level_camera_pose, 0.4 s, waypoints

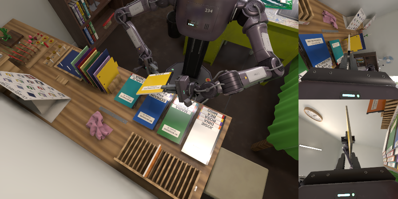R -20 794 565, 42 -53 -74, 18 85 -50, 20. L 19 679 379, -86 41 30, -21 -82 53, 6. Base. Camera 950, -7 90 43, 100 8 0
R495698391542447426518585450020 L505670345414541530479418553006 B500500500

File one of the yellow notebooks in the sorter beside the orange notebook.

R489710405539459417513591461020 L506669339413549504465433565000
